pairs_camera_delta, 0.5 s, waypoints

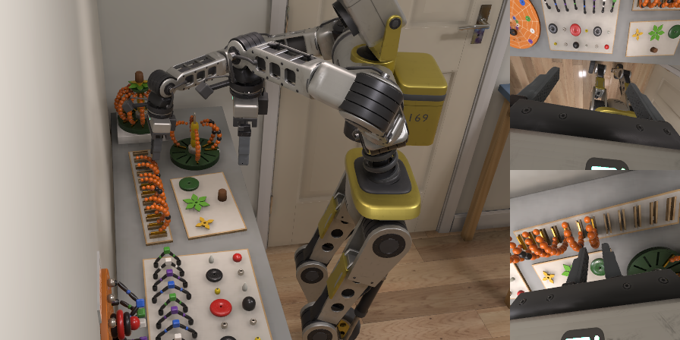R -275 -48 1777, -17 85 51, -27 -53 80, 23. L -25 -58 1336, -5 80 60, -2 -60 80, 110. Base. Camera 1160, 5 -80 -60

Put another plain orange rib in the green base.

R: position x=-2 y=+37 z=+25 | L: position x=+0 y=+0 z=+0 | base forward=+0 left=+0 turn_left=+0.0
